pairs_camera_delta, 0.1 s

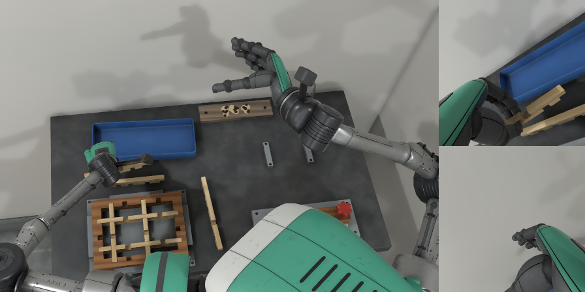R 17 -150 1069, -94 -15 31, 31 -78 55, 96, tips 15 -12 123, 21 106 124, 4 106 125, -13 107 122, -28 104 102. L -285 61 1525, -5 50 87, 28 84 -46, 8, tips 15 -35 125, 24 -58 125, 6 -58 125, -10 -42 57, -22 -41 52. Base. Camera 1459, 6 -49 -87

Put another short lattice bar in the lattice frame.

R: position x=+0 y=+0 z=+0 thumb thumb_x=+0 thumb_y=+0 thumb_z=+0 | L: position x=+41 y=+7 z=-1 rotation rx=-1.0 ry=+10.5 rz=+17.6 grip=-8 thumb thumb_x=+1 thumb_y=-9 thumb_z=-3 index index_x=-1 index_y=+5 index_z=-2 middle middle_x=+0 middle_y=+5 middle_z=-2 ring ring_x=+0 ring_y=+0 ring_z=+0 little little_x=+0 little_y=+0 little_z=+0 | base forward=+0 left=+0 turn_left=+0.0
